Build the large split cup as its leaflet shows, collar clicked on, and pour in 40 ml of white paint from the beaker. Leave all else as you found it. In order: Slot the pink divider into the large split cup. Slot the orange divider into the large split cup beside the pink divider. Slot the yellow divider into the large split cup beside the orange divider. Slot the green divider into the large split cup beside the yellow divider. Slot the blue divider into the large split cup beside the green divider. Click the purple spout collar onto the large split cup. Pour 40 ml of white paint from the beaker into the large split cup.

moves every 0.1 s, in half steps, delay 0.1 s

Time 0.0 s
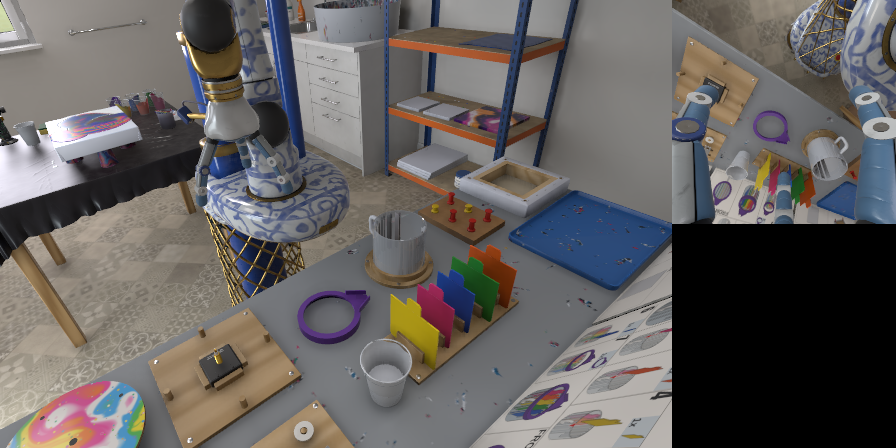C535 R457577402500600500577500564142t500418647i571541647m429541647e450494480

hold
R515502494t500506500i495497500m505497500
R534508483t500512500i490494500m510494500
R561514469t500511500i490494500m510494500
R581520460500502500500t500509499i491495499m509495499
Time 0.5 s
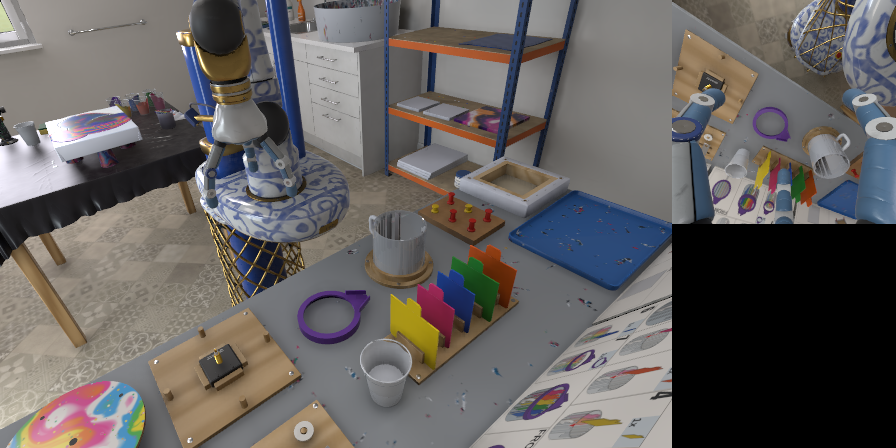C535 R462578400500600500577500564129t500427647i563536647m437536647e451494478

R593522454t500506500i491495500m509495500
R597522453t500505500i490495500m510495500
R599522452t500506500i490494500m510494500
R599524452499502498500t500507500i490494500m510494500
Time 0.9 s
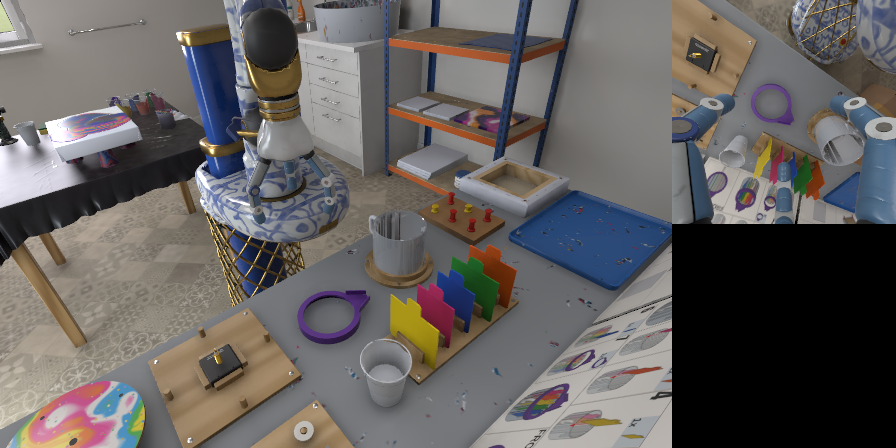C535 R482583390499600501578500563106t500436647i552530647m448530647e459495465

R597524453t500508500i490494500m510494500
R597524453t500508500i490494500m510494500
R596522451497502499500t500508500i490494500m510494500
R596522451t500508500i490494500m510494500
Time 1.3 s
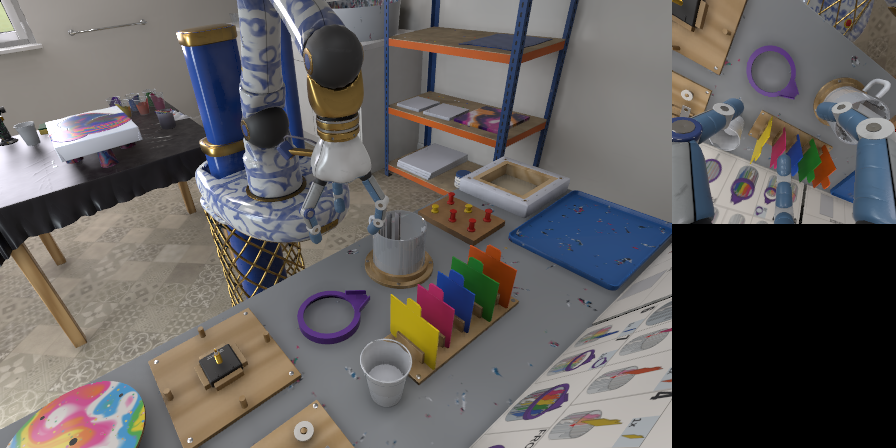C535 R502588380499600501578500562081t500446647i540523647m460523647e470499451

R597522453t500508500i489494500m511494500
R597524453t500511500i489494500m511494500
R595526453498502496500t500512500i489494500m511494500
R595528453t500512500i495497500m505497500
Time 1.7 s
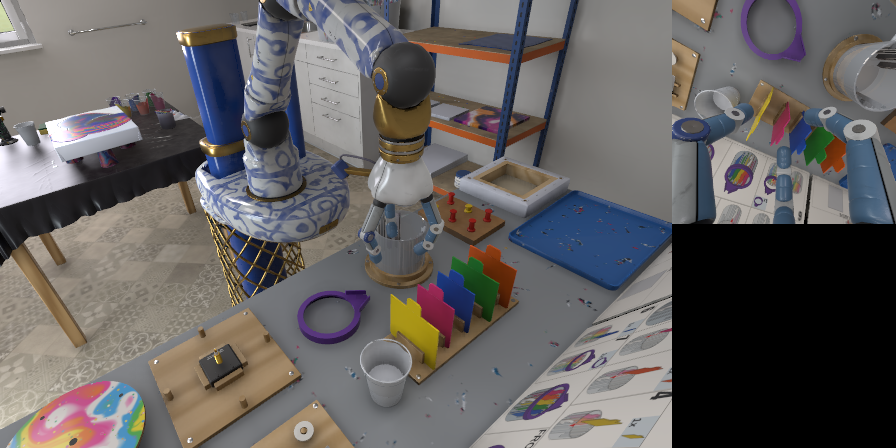C535 R523593370499600501579500562054t500457647i527516647m473516647e482508438

R572534464497502499500t500512500i495497500m505497500
R539540480t500513500i496498500m504498500
R514532492t500503499i494497498m506497498
Rt500512495i482490491m518490491
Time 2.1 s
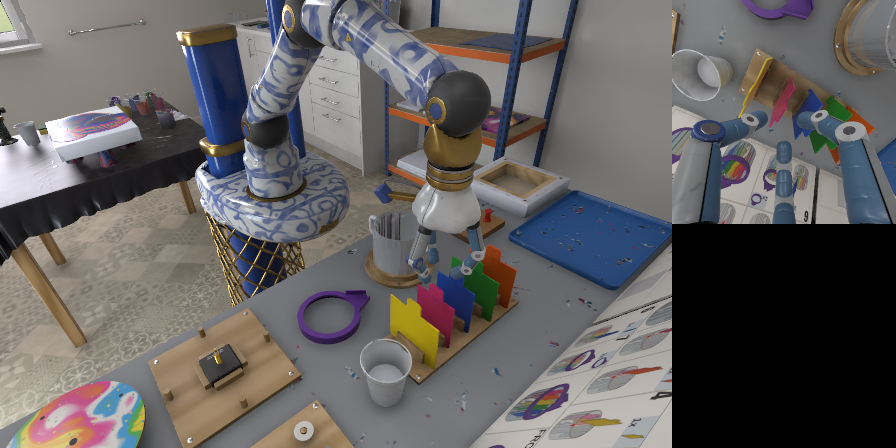C535 R535600363499600500580500560034t500473647i521512647m479512647e492518429

R500502500t500504500i500499500m500499500
Rt500508498i494496497m507496497
R500500500t500496502i508504504m492504504
R499510498t500502502i501501503m499501503
